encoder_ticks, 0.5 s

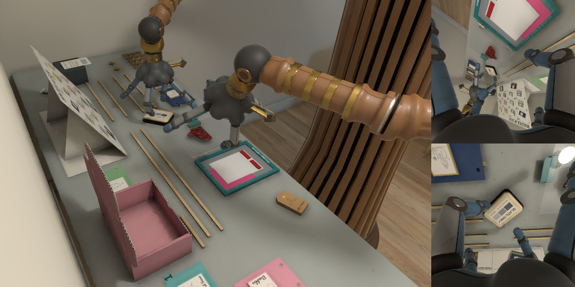R joints 67 67 -115 98 62 -71 -3, 592 -382 63, 0 0 -100, 73 69 0, 82, tips 0 -50 179, 146 0 157, 0 51 179, -140 0 163. L joints 48 56 -99 111 71 -66 -36, 560 -22 197, -3 -53 -85, 11 84 -53, 126, tips 0 73 179, 146 0 157, 0 -73 179, -146 0 157. Torso joints 511. Base. Camera 988 649 744, -42 -66 -62, -86 52 3
2815,2814,745,3164,2757,1240,2015,82,0,-50,179,146,0,157,0,51,179,-140,0,163,2597,2680,918,3308,2859,1293,1638,126,0,73,179,146,0,157,0,-73,179,-146,0,157,511,0,0,2048

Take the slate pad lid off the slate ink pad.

2814,2814,745,3163,2758,1240,2014,82,0,-50,179,146,0,157,0,51,179,-146,0,157,2652,2663,920,3334,2858,1299,1694,126,0,73,179,146,0,157,0,-73,179,-146,0,157,511,0,0,2048
